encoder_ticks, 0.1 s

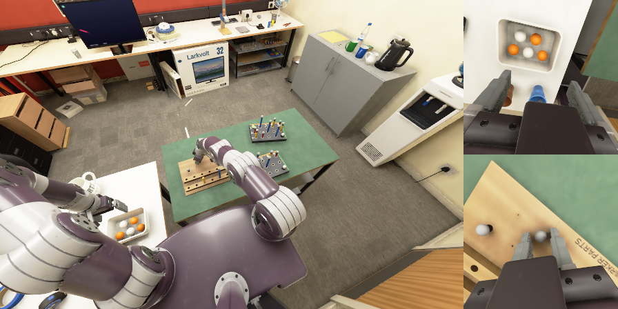R joints -11 94 12 30 22 30 -55, 612 -35 788, 21 24 -95, 75 -66 0, 32. L joints 33 33 23 106 0 19 -33, 360 384 990, 0 0 -100, 0 -100 0, 94. Torso joints 840. Base. Camera 9 -25 1704, 51 -21 -83, -38 -92 0
1919,3122,2185,2389,2299,2394,1420,32,2425,2418,2304,3254,2049,2264,1671,94,840,0,0,2048

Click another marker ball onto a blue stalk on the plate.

1919,3123,2183,2388,2297,2395,1423,0,2425,2418,2304,3254,2049,2264,1670,94,840,0,0,2048
